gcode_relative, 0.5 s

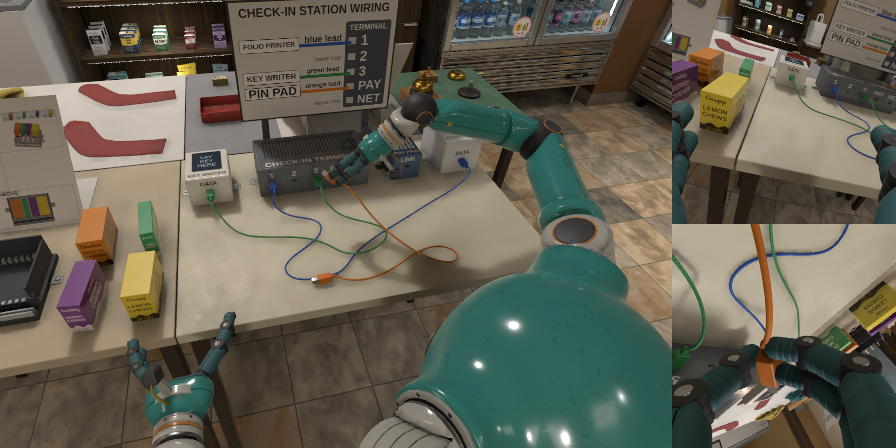R 567 -118 148, 41 59 -70, -39 80 45, 6, tips 0 -25 150, 12 -5 138, -12 0 140. L 433 331 139, 87 -48 -11, -45 -87 21, 126, tips 0 75 145, 12 -74 147, -12 -74 147. Base. Camera 7 422 721, 53 -52 -67, -68 -73 3

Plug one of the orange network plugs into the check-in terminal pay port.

T1 G91 G1 X25.2 Y-32.9 Z-9.1 A16.0 B6.5 C-10.4 S0.0
